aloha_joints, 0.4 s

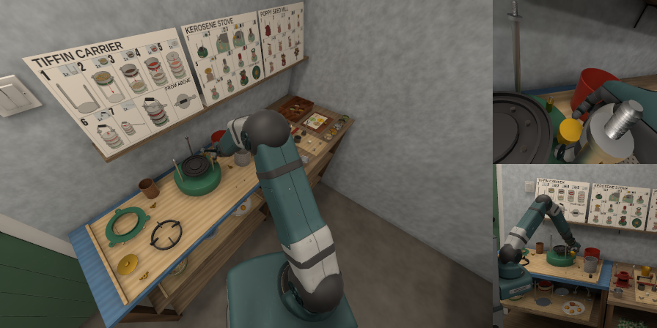R joints -18 40 101 -4 36, 664 235 108, 7 40 -92, 99 -17 0, 30, tips 15 16 124, 15 78 125, 6 43 74. Torso joints 624. Base. Camera 18 161 773, 65 -10 -75, -15 -99 0
[-0.321, 0.700, 1.754, -0.065, 0.631, 0.31, 0.015, 0.016, 0.124, 0.015, 0.078, 0.125, 0.006, 0.043, 0.074, 0.624, 0.000, 0.000, 0.000]

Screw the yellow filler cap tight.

[-0.314, 0.655, 1.834, -0.224, 0.684, 0.31, 0.015, 0.015, 0.124, 0.015, 0.078, 0.125, 0.007, 0.043, 0.074, 0.624, 0.000, 0.000, 0.000]
